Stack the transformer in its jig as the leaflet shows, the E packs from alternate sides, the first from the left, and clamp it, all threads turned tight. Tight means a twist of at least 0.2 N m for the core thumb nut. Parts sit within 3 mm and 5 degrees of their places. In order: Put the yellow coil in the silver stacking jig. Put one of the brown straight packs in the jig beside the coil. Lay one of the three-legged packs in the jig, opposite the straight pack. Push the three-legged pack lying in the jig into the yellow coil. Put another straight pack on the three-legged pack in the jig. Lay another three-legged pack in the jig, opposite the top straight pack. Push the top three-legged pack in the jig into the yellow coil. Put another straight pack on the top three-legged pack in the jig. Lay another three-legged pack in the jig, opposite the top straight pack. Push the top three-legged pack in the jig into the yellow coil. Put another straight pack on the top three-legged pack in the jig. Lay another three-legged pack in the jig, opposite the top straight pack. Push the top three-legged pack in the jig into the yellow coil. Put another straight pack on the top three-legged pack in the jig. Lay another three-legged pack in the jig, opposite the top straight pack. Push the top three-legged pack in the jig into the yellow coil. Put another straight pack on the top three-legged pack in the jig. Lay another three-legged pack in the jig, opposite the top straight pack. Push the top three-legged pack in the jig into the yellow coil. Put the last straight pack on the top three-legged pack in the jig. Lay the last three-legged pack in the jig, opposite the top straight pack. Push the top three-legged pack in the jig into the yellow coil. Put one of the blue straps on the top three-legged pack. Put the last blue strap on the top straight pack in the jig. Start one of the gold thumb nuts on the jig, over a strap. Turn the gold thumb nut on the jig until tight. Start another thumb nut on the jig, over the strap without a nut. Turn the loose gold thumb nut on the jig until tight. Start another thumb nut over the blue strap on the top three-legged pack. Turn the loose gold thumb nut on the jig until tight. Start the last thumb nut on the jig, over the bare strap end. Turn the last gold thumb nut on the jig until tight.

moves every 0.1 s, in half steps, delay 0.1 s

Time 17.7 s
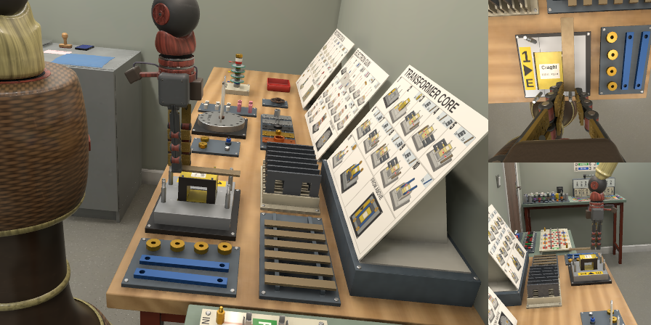C524 R475593452505600500496500400019e420437481

R487506500
hold
hold
R494510500
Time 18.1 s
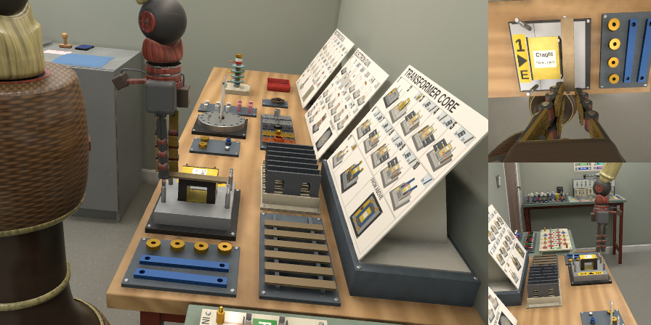C524 R471596452504600500496500400019e420438480

R494526500500498497500
R496542502
R497546500
R499546502
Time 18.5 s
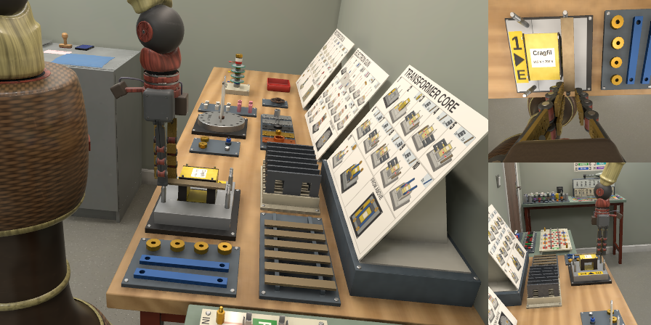C524 R470601452504600500497500400019e422441478

R497540503
R496528505
R499516504498500499510
R499504504498500499507
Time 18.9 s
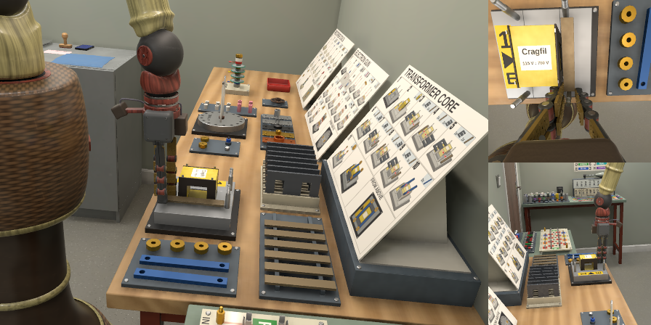C524 R470610452504600500497500400019e427447475

R497500503
hold
hold
hold
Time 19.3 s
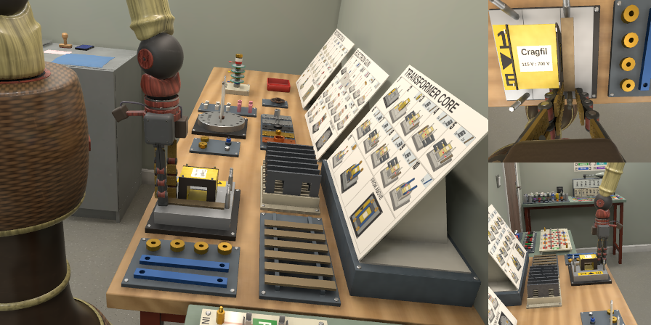C524 R470611453505600499497499400023e428447475

hold
hold
R497458500
R499418502502502501540
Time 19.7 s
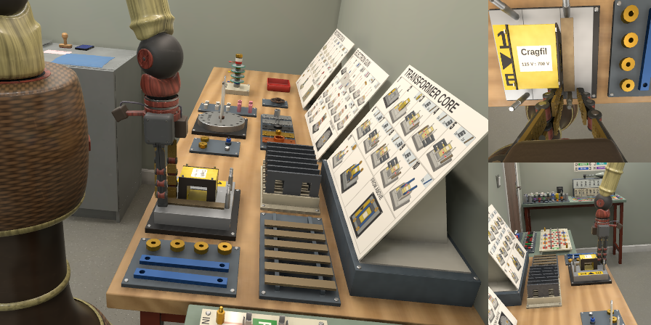C524 R470611453504600499497499400026e428447475

R509400502506508505540
R520412504514518515540
R550440503526530525540
R574466506535538533540
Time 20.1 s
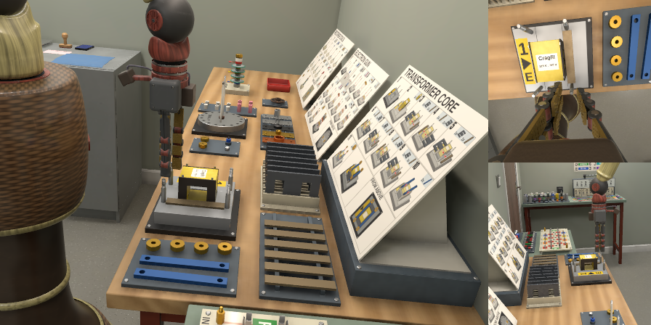C524 R473592453499600506488505401026e421438479

R587486509540542537540
R589490510541542538540
R586494513540544537540
R584498516540544537540
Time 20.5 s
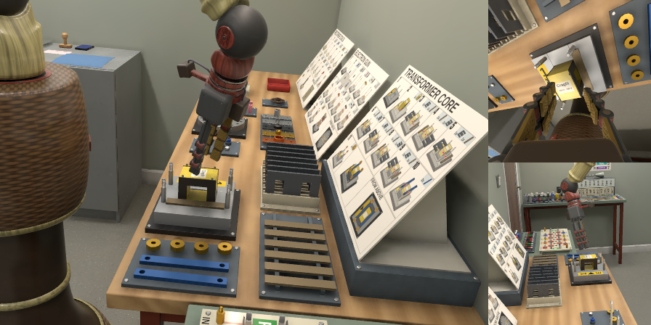C524 R492590454480591536456525413055e438451469

R584502516540544537540
R584508516540544537540
R587512519538546535540
R585516520538546535540
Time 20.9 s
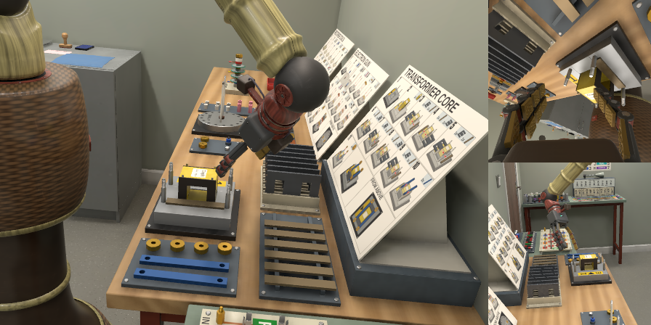C524 R510591457474570566426529440091e454476457

R583518523539544534536
R580524527541544535500
R575532530541546535500
R566540533540546537500
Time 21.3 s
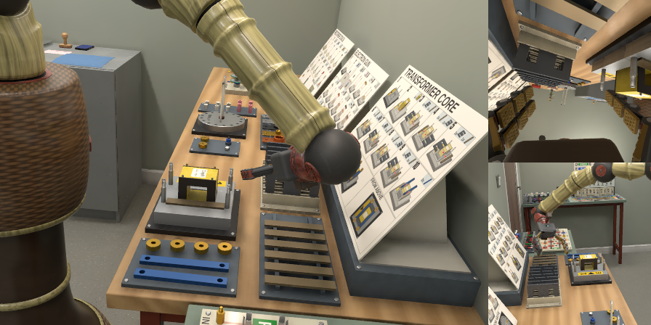C524 R528596462483543589406519473126e462507449

R548544536536542531500
R530544536532536527500
R513528525520524517500
hold
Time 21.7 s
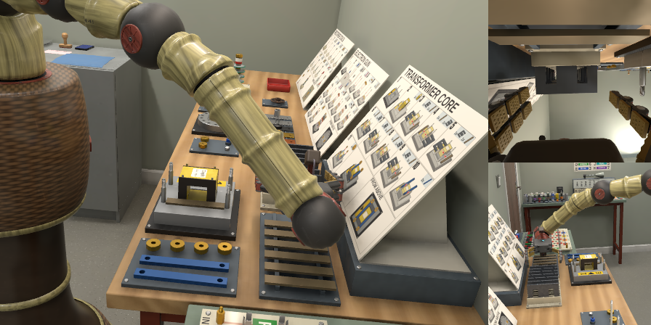C524 R538605468501519598400501501131e463532448

hold
hold
hold
hold
R498500514
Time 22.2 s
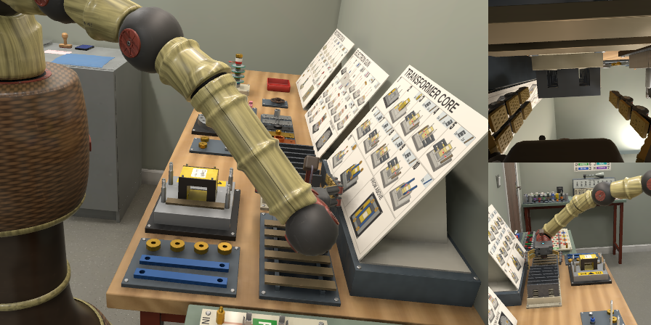C524 R538606468504518598400500504131e463534448

R499502526501502498500
R500502531
R498500524
R497498516498500499500
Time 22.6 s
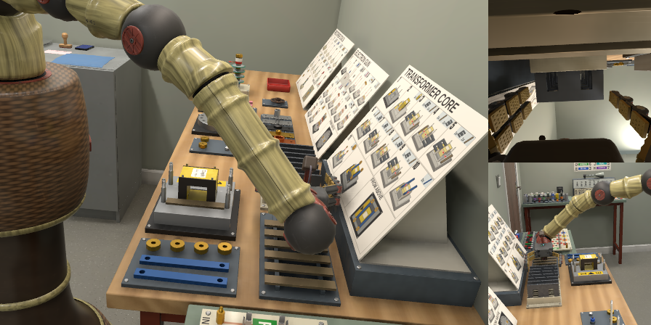C524 R539607472504517598400500505131e464532449

hold
R496496502
R497494500500500500479
hold
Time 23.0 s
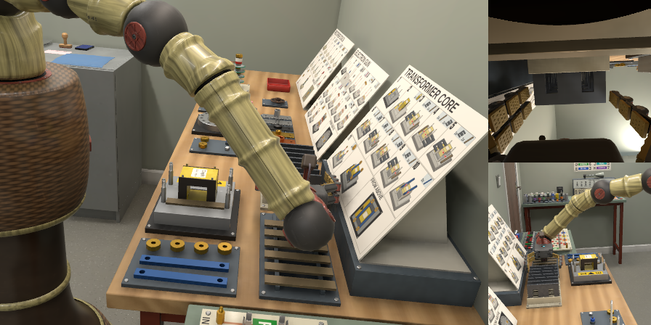C524 R539608474505517598400501505131e464531450

R496496502
hold
hold
hold
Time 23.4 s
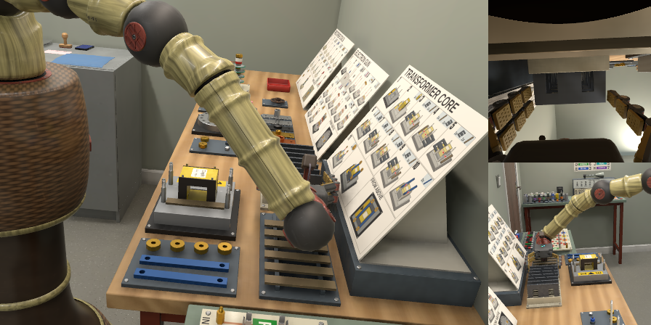C524 R539608474505517598400501504122e464531450

hold
hold
hold
hold
R496466502
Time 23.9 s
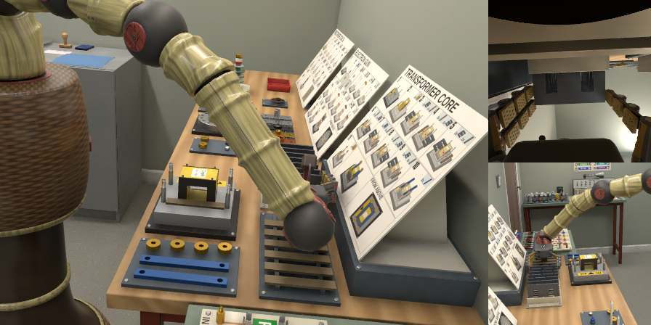C524 R539608474504517598400501504119e464531450

R496440502497500500500
R489422509482500500500
R477426517466498500500
R462434526456498499500
